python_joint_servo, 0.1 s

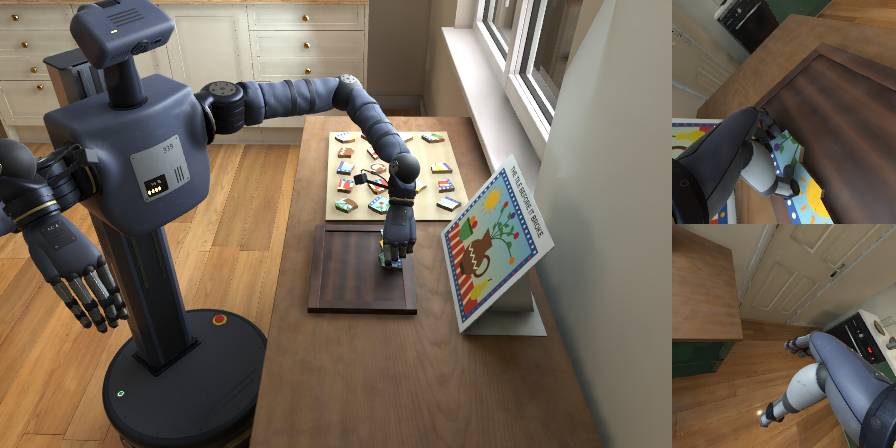R joints 110 78 -70 125 -91 95 -134, 420 -321 313, 0 0 -100, 100 0 0, 96, tips 15 -12 123, 21 106 124, 4 106 125, -13 107 122, -28 104 102. L joints 80 68 -94 95 111 -48 -43, 527 304 22, -2 -1 -100, -53 85 0, 31, tips 16 -16 108, 16 -78 108, 6 -45 63, -10 -42 56, -22 -42 51. Torso joints 592. Base. Camera 1071 -532 891, -51 60 -61, 77 64 -1
right.servo_j([1.920, 1.361, -1.213, 2.176, -1.583, 1.662, -2.338])
right.gripper.move(0.096)
right.move_thumb(0.015, -0.012, 0.123)
right.move_index(0.021, 0.106, 0.124)
right.move_middle(0.004, 0.106, 0.125)
right.move_ring(-0.013, 0.107, 0.122)
right.move_little(-0.028, 0.104, 0.102)
left.servo_j([1.400, 1.184, -1.638, 1.651, 1.930, -0.837, -0.742])
left.gripper.move(0.031)
left.move_thumb(0.016, -0.016, 0.108)
left.move_index(0.016, -0.078, 0.108)
left.move_middle(0.006, -0.045, 0.063)
left.move_ring(-0.010, -0.042, 0.056)
left.move_little(-0.022, -0.042, 0.051)
torso.move(0.592)
base.move(0.000, 0.000, 0.000)

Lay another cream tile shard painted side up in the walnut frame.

left.servo_j([1.402, 1.184, -1.638, 1.651, 1.929, -0.839, -0.742])
left.gripper.move(0.016)
left.move_thumb(0.016, -0.017, 0.108)
left.move_index(0.016, -0.077, 0.108)
left.move_middle(0.006, -0.044, 0.063)
left.move_ring(-0.011, -0.042, 0.056)
